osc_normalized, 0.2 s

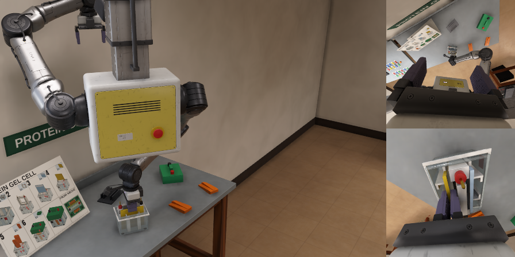R 149 0 110, 3 0 -100, 100 4 3, 5. L 460 81 781, 1 0 -100, 0 -100 0, 94. Base. Camera -1279 225 1069, 87 -31 -38, -33 -94 1

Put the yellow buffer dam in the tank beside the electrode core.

[0.000, -0.001, -0.003, 0.000, 0.000, 0.000, 0.68, 0.000, 0.000, 0.000, 0.000, 0.000, 0.000, -1.00, 0.000, 0.000, 0.000]
